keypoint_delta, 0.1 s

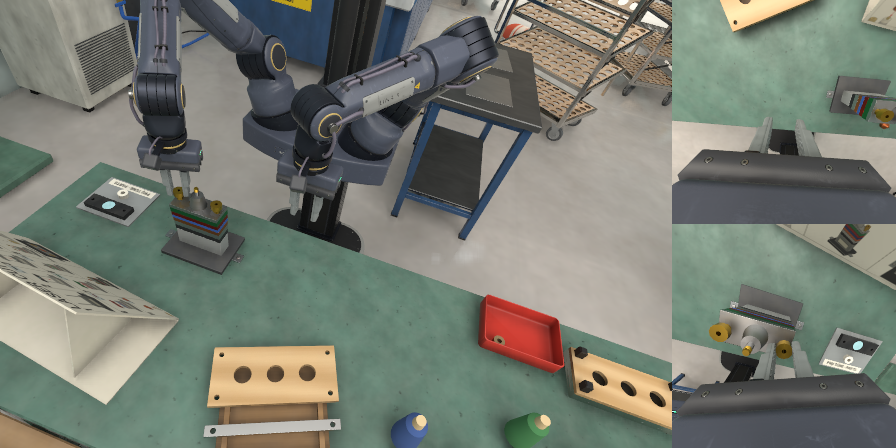R -252 602 615, 0 100 0, -100 0 -7, 22. L 23 545 536, 0 100 0, -95 0 30, 33. Base. Camera 1576, 11 73 68, 99 -16 0

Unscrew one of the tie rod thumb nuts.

R499498500516500500485499499 L500500500 B500500500
